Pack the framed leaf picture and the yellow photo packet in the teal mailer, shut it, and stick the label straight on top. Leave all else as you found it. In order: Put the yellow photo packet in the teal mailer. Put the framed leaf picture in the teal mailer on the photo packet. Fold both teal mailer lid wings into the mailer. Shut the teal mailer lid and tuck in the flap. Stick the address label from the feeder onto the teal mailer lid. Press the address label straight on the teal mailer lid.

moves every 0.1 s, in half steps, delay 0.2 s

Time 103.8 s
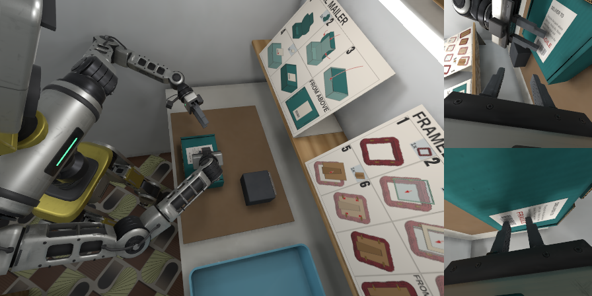C562 R499695346491574566402504482029e452653259 L499675366558534426492593537050e399639423

R494506523
R498514511
R499518503
R500516500
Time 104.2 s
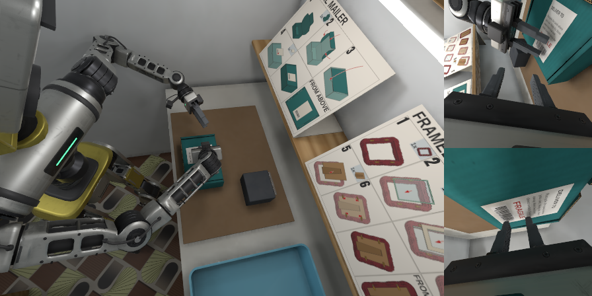C562 R498695351491574566402504482029e452651263 L499675366558534426492593537050e399639423

hold
hold
hold
R500506500
R500496500
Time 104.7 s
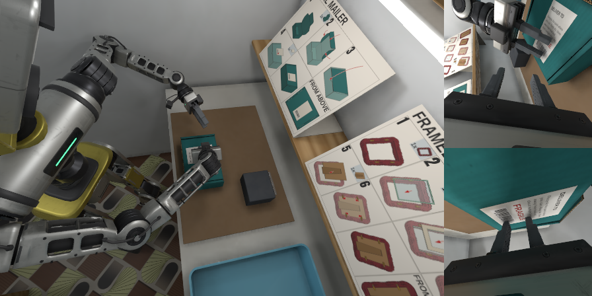C562 R498696351491574567402504482029e452652264 L499675365558534426492593537050e399639423

R486490497
R460488491
R451496488
R463506491
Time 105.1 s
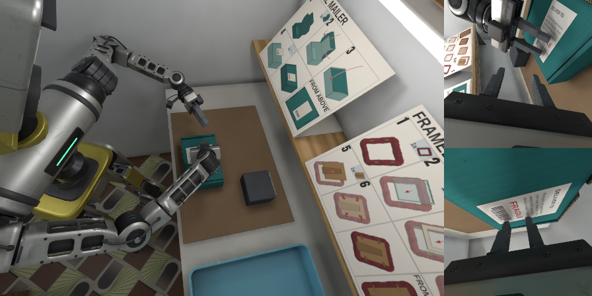C562 R495694351491574566402504482029e452652262 L499675366558534426492593537050e399639423

R481514496
R493518497
R497516499
hold
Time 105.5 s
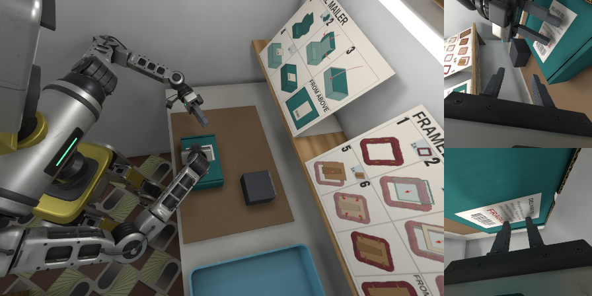C562 R488696349491574566402504483029e449657256 L499675366558534426492593537050e399639423

hold
hold
R499506498
R499496498
R502488492
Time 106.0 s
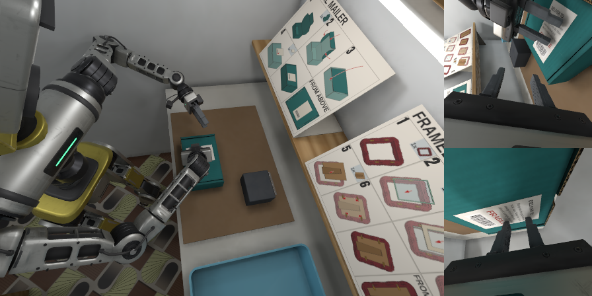C562 R488696349491574567402504482029e449657256 L499675365558534426492593537050e399639423

R505486479
R506494474
R504506478
R502514489
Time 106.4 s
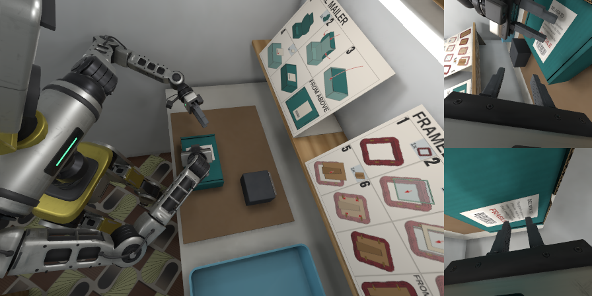C562 R489694346491574566402504483029e449657254 L499675366558534426492593537050e399639423

R502518496
R500516500
hold
hold
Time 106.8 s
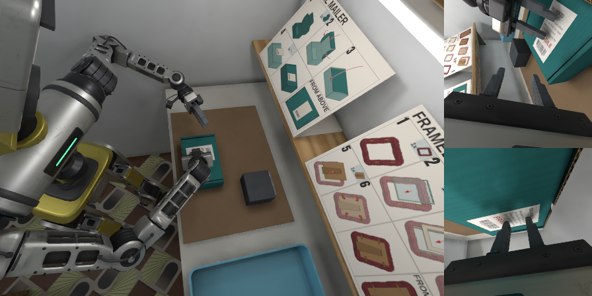C562 R489696344491574567402504482029e449658252 L499675365558534426492593537050e399639423

R500492500
R501470494497500499509
R509446477
R517440454500500500523e517476457
R527440433
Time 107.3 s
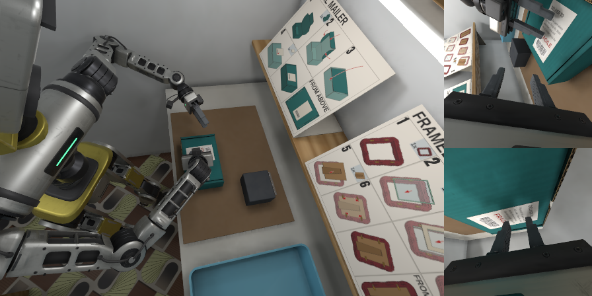C562 R489693344491574566402504482029e449657251 L499675366558534426492593537050e399639423

R531442421500500500512
R531446421
R526452429500498500506
R521462445
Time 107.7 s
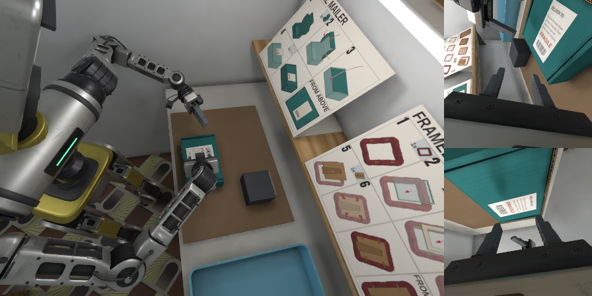C562 R494680330491574566402504483064e452652240 L499675365558534426492593537050e399639423

R515474461
R508488480
R503496493
hold
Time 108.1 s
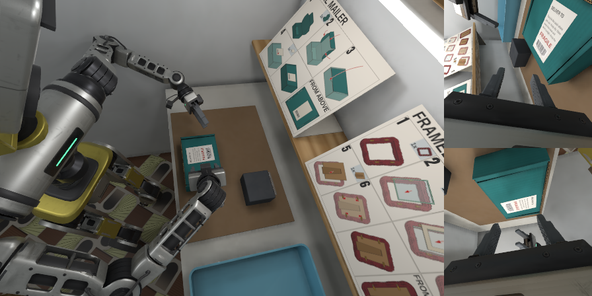C562 R499671317491574566402504482070e453648232 L499675365558534426492593537050e399639423

hold
hold
hold
hold
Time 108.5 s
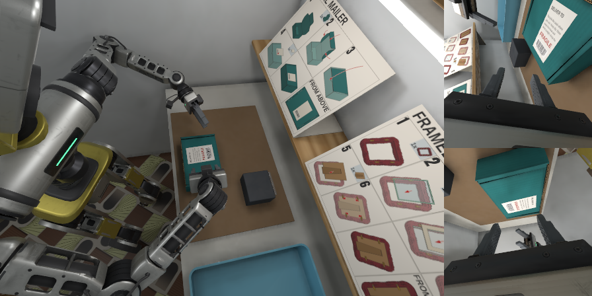C562 R499671316491574566402504482070e453648232 L499675365558534426492593537050e399639423

hold
hold
hold
hold
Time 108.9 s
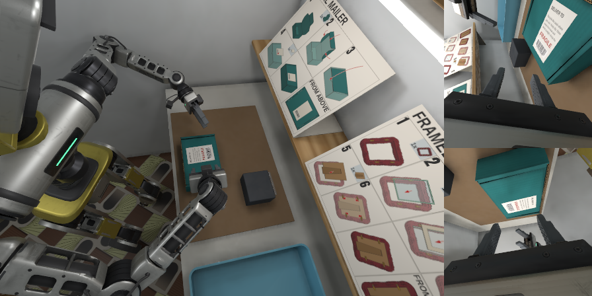C562 R499671317491574566402504482070e453648232 L499675365558534426492593537050e399639423

done
